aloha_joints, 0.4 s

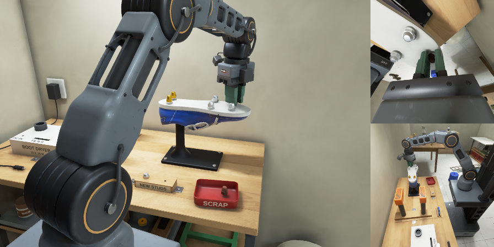R joints 10 33 72 0 75 110, 586 -98 949, -1 0 -100, 86 -51 -1, 15. Torso joints 385. Base. Camera -197 -277 1203, 85 36 -39, 39 -92 -1
[0.183, 0.581, 1.256, -0.002, 1.313, 1.923, 0.15, 0.385, 0.000, 0.000, 0.000]

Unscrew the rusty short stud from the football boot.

[0.184, 0.580, 1.258, 0.001, 1.310, 1.349, 0.00, 0.385, 0.000, 0.000, 0.000]
